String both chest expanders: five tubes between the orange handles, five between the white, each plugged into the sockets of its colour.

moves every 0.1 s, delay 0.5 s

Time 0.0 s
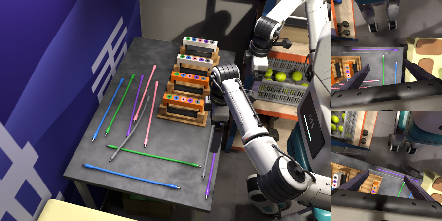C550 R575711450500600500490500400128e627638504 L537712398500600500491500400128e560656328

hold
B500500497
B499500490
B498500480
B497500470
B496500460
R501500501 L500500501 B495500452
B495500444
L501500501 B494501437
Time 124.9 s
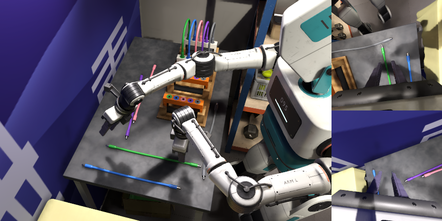C550 R438751428454588509557522579037e532695464 L517763407508600504471506404036e550700340

R502514503505494499500 L509504501497499496500
R501507500502496499500 L505502501498500498500
hold
hold
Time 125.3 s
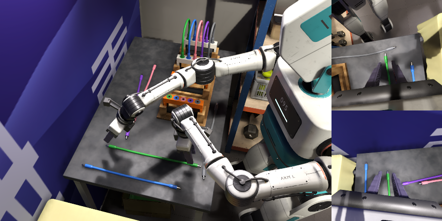C550 R440764431456588515541505591037e533701461 L525768408520598497475502403036e549703345

hold
R500504499500497500494 L499505500500500500494
R499510499500494500500 L498511499
R499519499500493500500 L498519499
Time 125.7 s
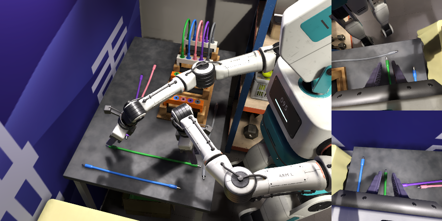C550 R440768431456588516535500594037e533703461 L527769408523597494475500403036e549704348

R499525499500494500500 L498524500
R499524499 L499523501
R499519499 L499519500
R500513500 L499513500
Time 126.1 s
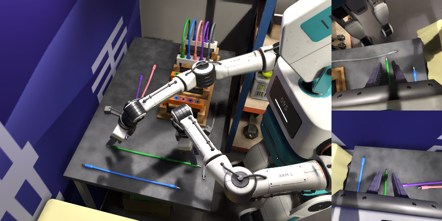C550 R440770431455588514531500595037e533704462 L527771408524597494475500403030e549705348

R500509500 L500509500
R500504501
L500501500
hold
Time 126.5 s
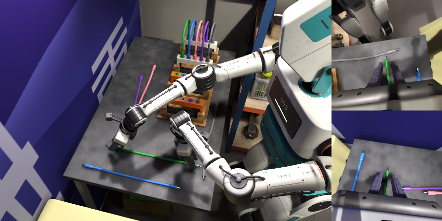C550 R439780431455588512526500597031e534709460 L526781408524597493475500403030e550710349

R499500500500500500470 L500500500500500500470
hold
R500500500
hold
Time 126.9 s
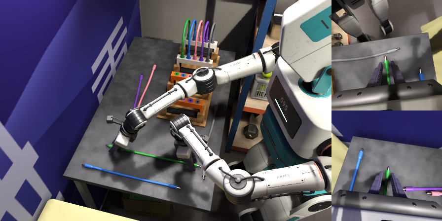C550 R440782431455588512526500597031e534710459 L526783408524597494475500403030e550711349

hold
hold
hold
hold
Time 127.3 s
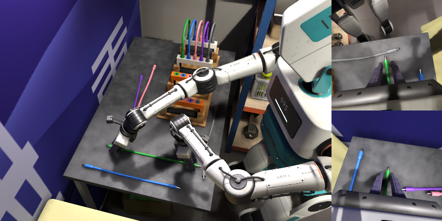C550 R440782431455588512526500597014e534710459 L526783408524597493475500403026e550711349

R502493499497502499500 L498493500501501502500
R504486498493505498500e495490516 L497485501503502505500
R504478499489507497500 L494478503504503508500e498484486
R502476500485509498500 L491477505505503510500e499484485
R497476503483509500500 L488480508505503509500
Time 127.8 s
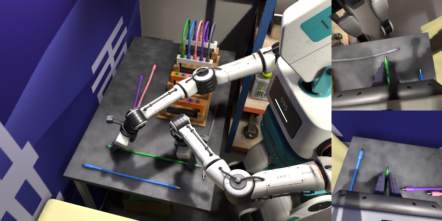C550 R440782431455588512526500597014e534710459 L526783408524597493475500403012e550711349

R493479507483508502500 L487485509505503509500
R489481508483508504500 L486488510505503509500
R488482509483508505500 L486490511505503509500
R488482509484508505500 L485491512505503508500
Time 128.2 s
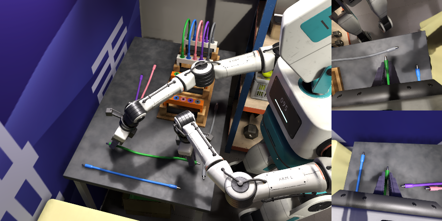C550 R441773430457590500538517591014e532706469 L523774410511599499470503405012e550706344

R488483511484508505500 L485491512505503508500
R488483511484508506500 L485491511505502509500
R488483512484508506500 L485491511506502509500
R488482512484508507500 L486491512506503508500
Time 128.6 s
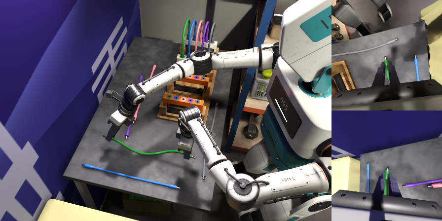C550 R437765433452586485545539580014e533706483 L518769414499600506466505406012e550703342

R489482513484508507500 L486492512505503508500
R490483514484509507500 L485492512504502509500
R489482514484509506500 L485492512505502509500
R490481514485508506500 L485492512505503508500
